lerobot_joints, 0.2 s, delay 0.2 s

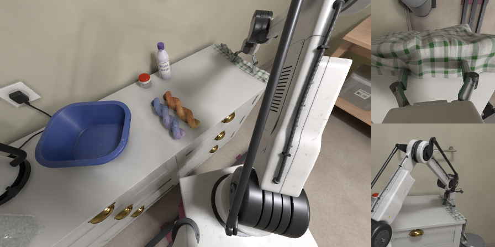R joints 25 45 127 0 90 -149, 707 -310 822, 0 0 -100, -83 -56 0, 126. Torso joints 225. Camera 46 186 1386, 51 -11 -86, -21 -98 0
{"j1.pos": 24.7, "j2.pos": 44.7, "j3.pos": 126.8, "j4.pos": 0.2, "j5.pos": 90.0, "j6.pos": -149.1, "grip.pos": 100, "t1.pos": 225.5}

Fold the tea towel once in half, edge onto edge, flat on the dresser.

{"j1.pos": 25.6, "j2.pos": 46.4, "j3.pos": 125.5, "j4.pos": 0.1, "j5.pos": 90.0, "j6.pos": -150.0, "grip.pos": 100, "t1.pos": 225.3}
